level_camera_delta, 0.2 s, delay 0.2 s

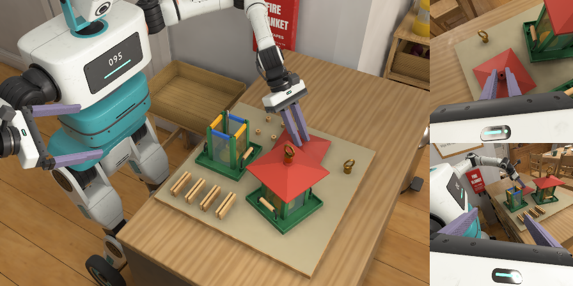R -347 733 782, 71 41 57, 46 33 -82, 128. L 212 947 941, 35 83 -44, -79 0 -62, 22. Base. Camera 1878, -3 71 70, 100 5 0

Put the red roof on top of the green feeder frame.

R500500500 L501472500500500500478 B500500500
